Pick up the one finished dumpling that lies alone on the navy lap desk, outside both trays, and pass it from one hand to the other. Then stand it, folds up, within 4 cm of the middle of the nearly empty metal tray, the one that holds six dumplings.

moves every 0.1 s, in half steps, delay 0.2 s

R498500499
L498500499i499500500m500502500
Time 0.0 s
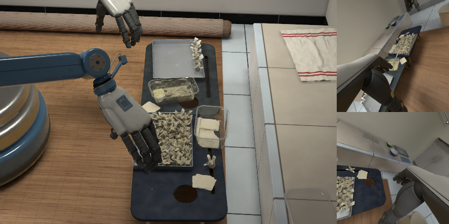C540 R481771530500600500577500436136t521485675i530648677m506649678r482650673l460647646e356685505 L453777689500600500423500564136t521515675i530352677m506351678r482350673l460353646e339730766

Li497500500m500527498r500515502l500503502
Li494500500m501563479r501559491l502532509
Li493500499m502577446r502584458l508576494
Lm503555439r503571424l510586454
Lm502523457r502532435l506554432
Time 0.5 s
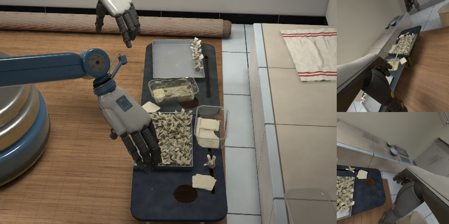C540 R480771530500600500577500436136t521485675i530648677m506649678r482650673l460647646e356685505 L453777689500600500423500564110t521516675i524353677m507415654r483411661l463392655e339730766

Lr501506465l502515452
Lm500502491r501500492l500499479
Lm500500493r501500497l501499495
Ri499500500m500497500 Ll501499496
Ri497500500m500473498r500485502l500497502
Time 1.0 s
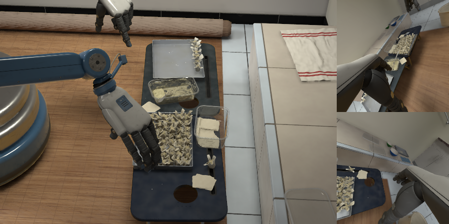C540 R480771530500600500577500436136t521485675i530648677m506649678r482650673l460647646e356685505 L453777689500600500423500564097t521516675i522357678m509439607r486444595l469446587e339730766

Ri494500500m501438479r501441491l502469509
Ri493500499m502423446r502416458l509424494 Ll500500499
Rm503445439r503429424l511414454
Rm502477457r501468434l507445436
Rr501494465l501486451
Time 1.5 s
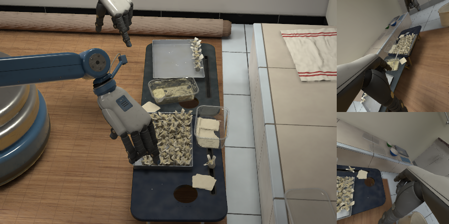C540 R480771530500600500577500436100t521484675i523644678m508567628r484562630l468570638e356685505 L453777689500600500423500564097t521516675i522357678m509438605r486443594l470445585e339730766

Rm500498491l499502478
Ri499501500m500500493r501500497l501501492 Li500499500
R496502499500498500500t500503501i499498500m500500495l501500495 L504502495t500497501i500502500
R493504497501496498500t500507501i500494500 L509502486t500493501i500505500
R483506494499492497500t500510501i500491500 L523506468499498497500t500490501i500509500
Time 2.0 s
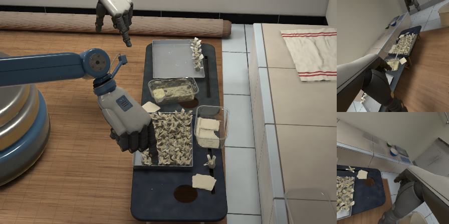C540 R480771530500600500577500437097t521485675i521643678m509562606r486557594l470555586e356685505 L453777688500600500423500564096t521515675i522357678m509438605r486443594l470445585e339730766

R473508492500486496500t500511501i500491500 L537508448499494497500t500489501i500510500
R466512487500478496500t500510500i500491500 L548512428498492495500t499490500i499510500
R463514486500472494500t500510500i500490500 L558514415498492495500t499490500i499510500
R461514485500470494500t500511500i500489500 L562516408498490493500t500489500i500510500e564568415
R460514487500470494500t500511500i500490500 L565516407497488492500t500489500i500509500e559566405
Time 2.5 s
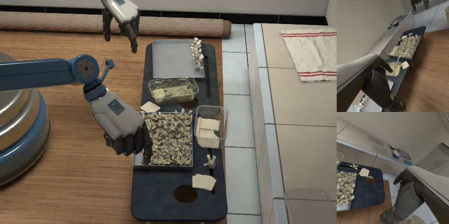C540 R474773528503600499586497449072t522501677i521628678m509562606r486557593l469555585e347685498 L463779674502600499420502560072t521499677i521373678m509438605r486443594l470445585e351741756

R462514488500468494500t500511500i500495500 L565516407495488492500t500489500i500504500
R464514487500468494500t499500500 L565516407495488490500t500501500
R464514487503468493500t500510500i501487500m500500497r500501498l501500498 L563516406497486490500t501491500i501512500m500500498r500499497l501499498
R466512487503468493500t499500500i500499500m501500500r500501500l501500500 L563516406497486490500t501500500i500501500m501500500r499500500l501500500
R466512487501468492500t500501500i500499500m500500501r500500501 L563516406495486490500t500497500i500499500m500500501
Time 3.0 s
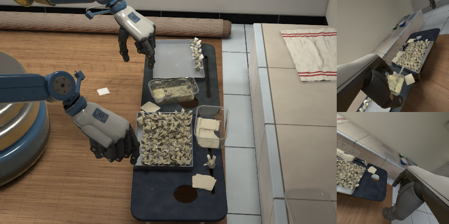C540 R466776525509600499596491475055t521512677i522616678m509562605r486557593l469555584e333684490 L481783651507600497414508551057t521488677i521383678m509438605r486443593l470445584e366755732

R466512487500468494500t500498500i499506500 L565516407495486490500m500500501r500500501
R465514485500468494500 L565516407495486490500e549518416
R467512485500468494500t500501500i500502500 L565516407495488490500e558508430
R464514487500468494500 L565518407495488490500e558504432
R464514487500468494500 L563518406495488492500e566498439
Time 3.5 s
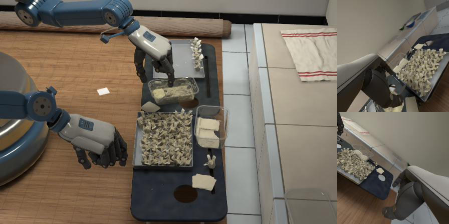C540 R457780522515599502599485503054t521515677i521617678m509562606r486557594l470555585e324679484 L498787627514599495410515540054t521485677i521382678m509438605r486443594l470445585e379761709

R461516485502468494500 L563516406497490492500e563496434
R459516484502468494500 L564516409497492492500e570490439
R457514479501474496500 L561516412496494494500e568484444
R457516479501482498500 L554514424e561484446
R463514484500490500500 L541510443
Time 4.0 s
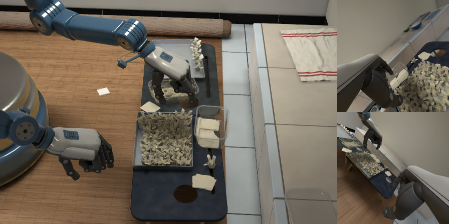C540 R448783519520598506593479530054t521515677i521618678m509562606r486557594l470555585e325663481 L515791603518598494407519532054t521485677i521382678m509438605r486443594l470445585e397759693

R471512491 L526508460
R484506498 L513506482
L504504495
L500502500
hold
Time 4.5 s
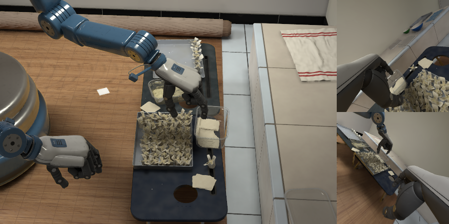C540 R442785516520598507592479534054t521515677i521618678m509562606r486557594l470555585e325658480 L522793594519598494407520532054t521485677i521382678m509438605r486443594l470445585e403757685

hold
L501502496
L506502489
L516504474500502500500
L524506458e537484471
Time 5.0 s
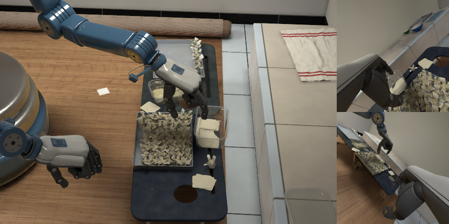C540 R442785516519598507592479534054t521515677i521618678m509562606r486557594l470555585e326658480 L522793593520598493408521532054t521485677i521382678m509438605r486443594l470445585e403757684

L533512440500504500500e561472474
L543516426501506498500e566466461
L547524421501508498500
L544534418498508499500e551466434
L538538429498506499500e556462453
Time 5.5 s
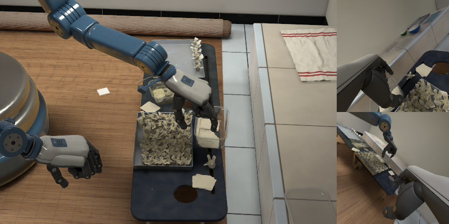C540 R442785516519598507592479534054t521515677i521618678m509562606r486557594l470555585e326658480 L531797577519598494409520536054t521485677i521382678m509438605r486443594l470445585e416751674

L532540444496504499500e547464460
L522534464497504497500e527476468
L511526476e512486475
L502514488e506496485
L500506496498500499500
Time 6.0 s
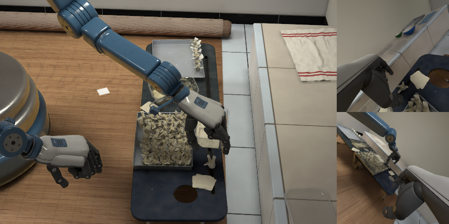C540 R442785516519598507592479534054t521515677i521618678m509562606r486557594l470555585e326658480 L539805564519598492410520540054t521485677i521382678m509438605r486443594l470445585e426743664

hold
hold
hold
L501508503t500496500i500503500
L501516503t500493500i500507500
L501532503500498500500t500490500i500510500
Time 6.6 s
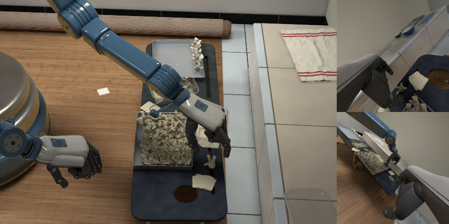C540 R442785516519598507592479534054t521515677i521618678m509562606r486557594l470555585e326658480 L539807563519598492411521540053t521485677i521382678m509438605r486443594l470445585e426743663

L500542500t500489500i500511500
L499544502t500490500i500511500
L500534500t500490500i500511500
L500524500t500490500i500511500
L500518500t500489500i500511500
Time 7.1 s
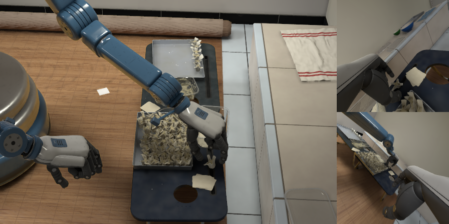C540 R442785516519598507592479534054t521515677i521618678m509562606r486557594l470555585e326658480 L540816564519598492410521539030t521469677i522399678m509438605r486443594l470445585e425743661

L499510502t500489500i500511500
L499510502t500489500i500507500
Lt500496500i500507500
Lt500496500
Lt500499499i500504499
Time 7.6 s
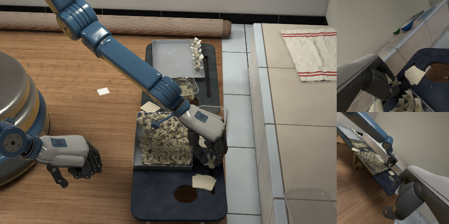C540 R442785516519598507592479534054t521515677i521618678m509562606r486557594l470555585e326658480 L540818564519598492410521539007t521454677i522413679m509438605r486443594l470445585e426743660

Lt500497499i501503499m500500498r500500498l500500498
Li501503499m500500497
Lm500500497r500499497l500499498
Ll500499498
L497502501m500500499
L497494501m500500499
L499480502
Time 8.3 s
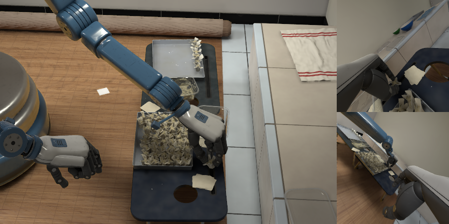C540 R442785516519598507592479534054t521515677i521618678m509562606r486557594l470555585e326658480 L540818564519598492410521539004t521452676i523416678m509438602r486442591l470444582e425743660

L502458501
L500442500
L500448500
L500464500
L499484502
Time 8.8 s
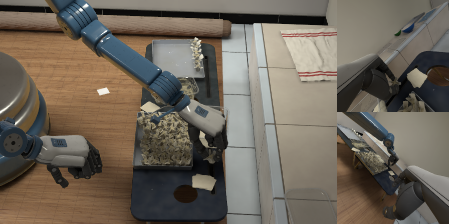C540 R442785516519598507592479534054t521515677i521618678m509562606r486557594l470555585e326658480 L540809564520598492410521539004t521452676i523416678m509438602r486442590l470444581e425744662

hold
hold
hold
L491496495500502500500
L481492488500508500500
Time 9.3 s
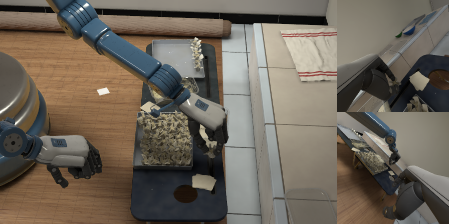C540 R442785516519598507592479534054t521515677i521618678m509562606r486557594l470555585e326658480 L539806564519598492410521539004t521452676i523416678m509438602r486442590l470444581e426744663

L464486478500516500500
L449484472500524500500
L439486464500532500500
L437490463499538502500
L437494463499540502500
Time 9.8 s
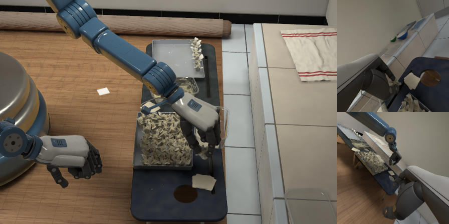C540 R442785516519598507592479534054t521515677i521618678m509562606r486557594l470555585e326658480 L530803558518598490418521553004t521452676i523416678m509438602r486442590l470444581e424745667

L440496467497542501500e529486537
L439500464497542501500e533482532
L442502465499540504500
L438504461499540504500
L434508460499540504500
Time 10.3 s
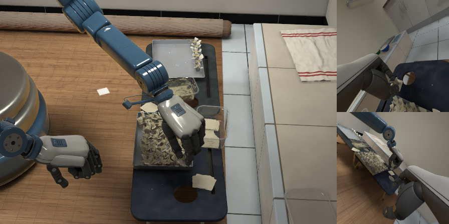C540 R442785516519598507592479534054t521515677i521618678m509562606r486557594l470555585e326658480 L514802548514598485441521578004t521452676i523416678m509438602r486442590l470444581e430743675

L426518457497538503500
L421530453497534503500
L430548459499522504500
L444558466
L463552480
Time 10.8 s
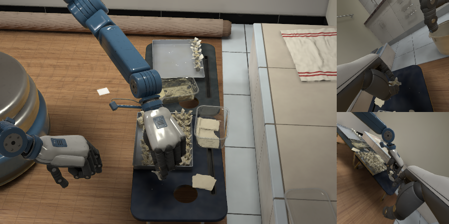C540 R442785516519598507592479534054t521515677i521618678m509562606r486557594l470555585e326658480 L495808537508598481466520592004t521452676i523416678m509438602r486442590l470444581e433741674

L478540490
L491526495
L493522497
hold
L499506502
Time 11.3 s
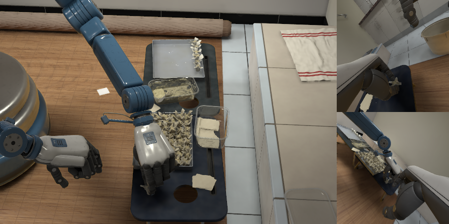C540 R442785516519598507592479534054t521515677i521618678m509562606r486557594l470555585e326658480 L490818534507598481467520592004t521452676i523416678m509438602r486442590l470444581e429743670

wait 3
Lt500502501i499498500m500501500l501500501
Lt500508501i499492500m500500502r500501502l500501502
Lt500512501i499487500m500500503r500500503l500500502
Lt500513501m500500503l500500502
Lt500514501r500500502l501500502
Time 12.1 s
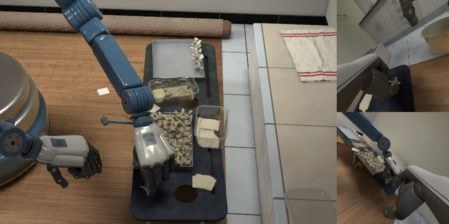C540 R442785516519598507592479534054t521515677i521618678m509562606r486557594l470555585e326658480 L490818534507598481467521592006t521453676i522412678m509438603r486443592l470444583e429743670

Lt500513501
Lt500512501
L499506504t500511501
L498498506t500511501
R501502503 L496484509
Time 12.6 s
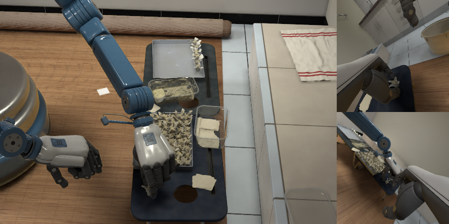C540 R442785516519598507592479534054t521515677i521618678m509562606r486557594l470555585e326658480 L490818534507598481467521592020t521462676i522403678m509438605r486443594l470444585e429743669

R509502505 L497460514
R520504510 L498434516t500497500
R541510516 L498412523t500493500
R562516523 L498402533499498502500t500493500
R582522533 L500410558497494507500
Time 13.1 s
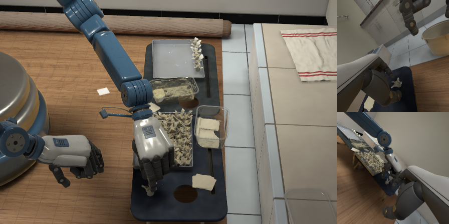C540 R445786517519598507592479534054t521515677i521618678m509562606r486557594l470555585e331658482 L489808537507598481466521592028t521470677i522403678m509438605r486443594l470444585e430743677

R595524538 L499428583496490511500
R601530538 L497452604494488517500
R599536537e595540577 L494470613493486519500
R595546536e583556580 L494484617492486521500
R590554534e571572583 L494488617492484522500
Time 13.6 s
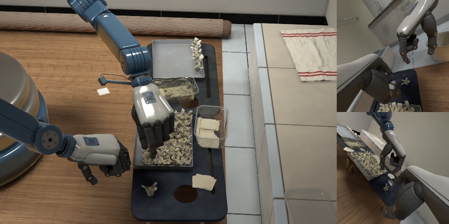C540 R467792525519598508592480534054t521515677i521618678m509562606r486557594l470555585e357661499 L488789555502597477458522588023t522465677i522403678m509438605r486443594l470444585e429743699

R579554530e556576579 L495490620492482522500
R562552523e542574571 L495492620491482524500
R541540516 L495492620491482524500
R524528509 L495492620491482524500
R509514504 L493492619491480524500
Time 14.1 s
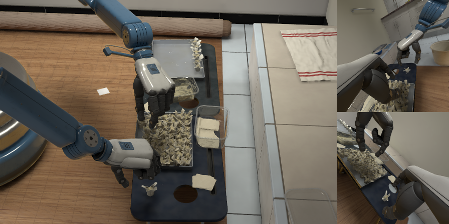C540 R487804533518598508592480534054t521515677i521618678m509562606r486557594l470555585e372676519 L486786585488594468441520578023t522465677i522403678m509438605r486443594l470444585e422740728

R502506501 L493492619491480524500
L493492621491482524500
L493494621491482524500
L493494619492482522500
L493494619492484522500e456450582
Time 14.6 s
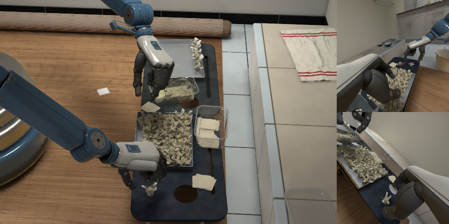C540 R489807533519598507592480534054t521515677i521618678m509562606r486557594l470555585e372679520 L484783615477587456425513565023t522465677i522403678m509438605r486443594l470444585e412730754

L493492619492486521500e456448577
L492492617493486519500
L492492606494488515500
L493494592495490513500
L495496564496494509500
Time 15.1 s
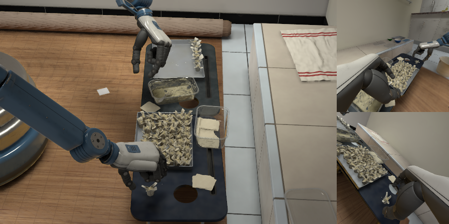C540 R489807533519598507592479534054t521515677i521618678m509562606r486557594l470555585e372679520 L482781644470579446415504553023t522465677i522403678m509438605r486443594l470444585e399718773

L497498542
L497500518499500504500
L500500506
hold
hold
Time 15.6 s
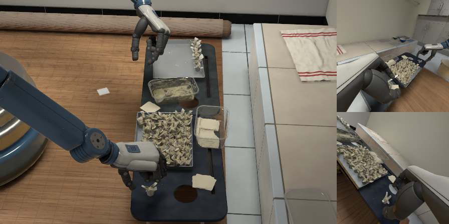C540 R489807533519598507592479534054t521515677i521618678m509562606r486557594l470555585e372679520 L481780656468575442413501549023t521465677i522403678m509438605r486443594l470444585e393715777

R498506499500502500500t500501500i500499500
R499514497500504500500t500505500i500495500
R499530497500506500500t500508500i500492500
R501538498501508498500t500511500i500490500 L497500501
R500540500501508498500t500511500i500489500
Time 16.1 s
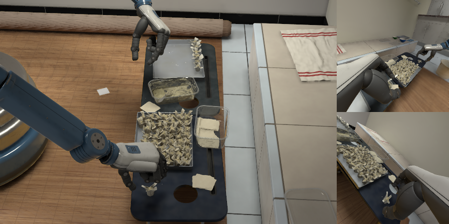C540 R489809533519598507592480532049t521518677i522615678m509562606r486557594l470555585e372682522 L481780656468575443413500549023t521465677i522403678m509438605r486443594l470444585e394715777

R499534497t500510500i500489500
R501524498t500510500i500489500
R498518499498500499500t500510500i500489500
Rt500511500i500488500
Rt500511500i500488500e497508501
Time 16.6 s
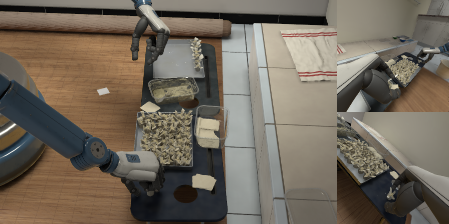C540 R490817533520598507594479528025t521534677i522598678m509562606r486557594l470555585e372690526 L481780656468575443413500549023t521465677i522403678m509438605r486443594l470444585e394715777

R500504500t500511500i500494500
Rt500504500i500495500
Ri500498499
Rt500501499i501494499m500500498r500500499l500500499
Rt500502499m500500497r500501497l500501498
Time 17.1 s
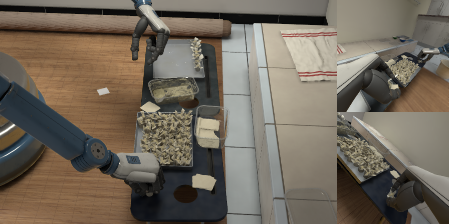C540 R490818533520598506594479528006t522547677i522586679m509562606r486557594l470555585e371691526 L481780656468575443413500549023t521465677i522403678m509438605r486443594l470444585e394715777

Rm500500496
Rl500500498
R497498501r500500499
R497490501r500500499
R498478499l501500499
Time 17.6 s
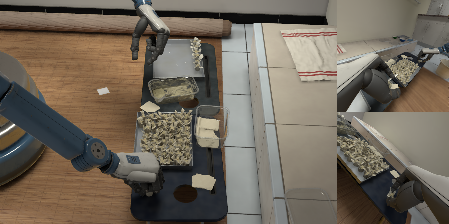C540 R490818533520598506594479528005t521546677i523583678m509562602r486558591l469556582e371691526 L481780656468575443413500549023t521465677i522403678m509438605r486443594l470444585e394715777

R501458498
R500444500m500500499
R499446502
R496464500
R497482503
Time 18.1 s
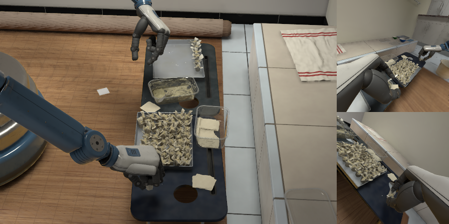C540 R490808532520598505594479528005t521546677i523583678m509562601r486557590l470556581e370681518 L481780656468575443413500549023t521465677i522403678m509438605r486443594l470444585e394715777

hold
R498500499
hold
hold
hold
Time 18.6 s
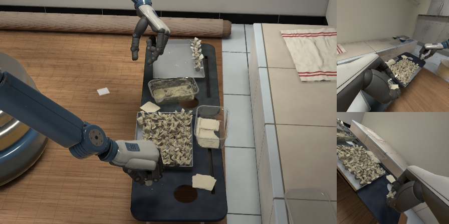C540 R490806533520598506594479528005t521546677i523583678m509562601r486557590l470556581e370679517 L481780656468575443413500549023t521465677i522403678m509438605r486443594l470444585e394715777

R498490506 Lt500503500i500496500
R497478514 Lt500507500i500492500
R495458530501498498500 Lt500510500i500490500
R492446550503494499500 Lt500511500i499489500
R489442575503486497500 Lt500511500i499489500
R484452592503482497500 Lt500511500i500490500
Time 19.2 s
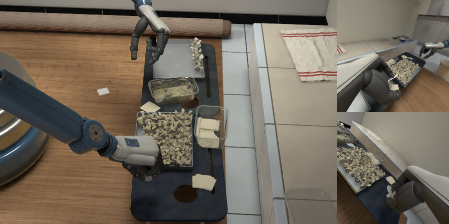C540 R489800537521598506593479529005t521546677i523583678m509562601r486557590l470556581e368674513 L481780656468575443413500549035t521473677i522394678m509438605r486443594l470444585e394715777

R483468607504478495500 Lt500507500
R483482613506474496500 Li500497500
R482494615508472495500
R482498615507472494500
R480500614507472494500
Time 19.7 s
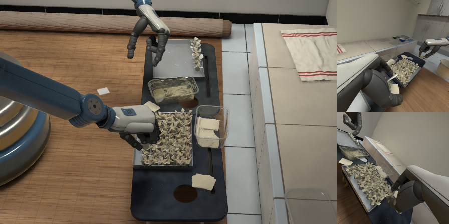C540 R486790562522597513586474545005t521546677i523583678m509562601r486557590l470556581e368670512 L481780656468575443413500549053t521485677i521383678m509438605r486443594l470444585e394715777

R482500615507470492500e522516532
R484500611509470493500e525518537
R484500611508470495500e529516543
R486498612507472494500e533514549
R485502614507472494500e527524549
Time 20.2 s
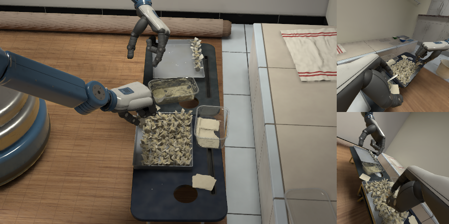C540 R482790592524594524570467563005t521546677i523583678m509562601r486557590l470556581e373674520 L481780656468575443413500549053t521485677i521383678m509438605r486443594l470444585e394715777

R484500616507474494500e521536546
R484500611507476494500e515538544
R484498611505478493500e517536547
R484500611505480493500e521528553
R486500604503488497500e521520551
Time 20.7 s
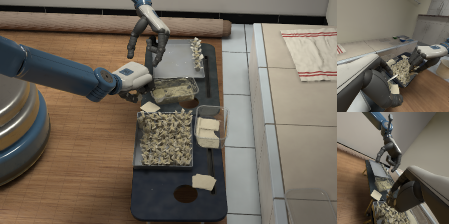C540 R478790621522592533552460576005t521546677i523583678m509562601r486557590l470556581e379682532 L481780656468575443413500549053t521485677i521383678m509438605r486443594l470444585e394715777

R488498588503494499500e518514543
R491498563e512510530
R492500538
R496500516
hold
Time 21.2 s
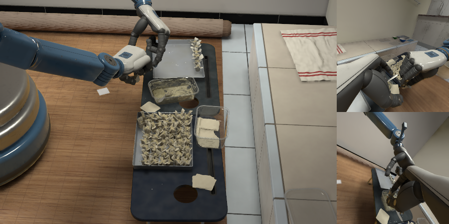C540 R475789644520591536545458579005t521546677i523583678m509562601r486557590l470556581e383685541 L481780656468575443413500549053t521485677i521383678m509438605r486443594l470444585e394715777

hold
hold
L496506494t500497500i500501500
L490516488t500494500i500505500
L482530478t500491500i500508500
